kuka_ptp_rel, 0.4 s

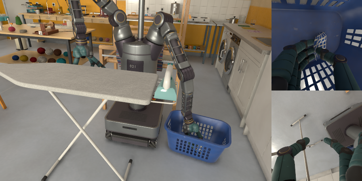R joints 45 23 19 142 -76 26 -103, 376 -369 766, 0 0 -100, -85 53 0, 60, tips 0 -46 232, 37 164 207, 0 43 235, -37 164 207. L joints 50 116 -37 64 5 -32 -134, 184 631 78, 10 39 -91, 24 88 40, 2, tips 0 10 228, 37 -19 235, 0 -20 233, -37 -19 235. Torso joints 17. Camera 1642 345 1340, -87 -19 -46, -23 97 3

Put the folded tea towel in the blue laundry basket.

R: PTP_REL {A1 -0.03, A2 0.04, A3 -0.03, A4 -0.01, A5 -0.08, A6 -0.01, A7 0.08}
R: GRIP(60.3)
L: PTP_REL {A1 1.17, A2 1.58, A3 1.85, A4 -1.48, A5 3.44, A6 -1.58, A7 -4.88}
L: GRIP(0.0)
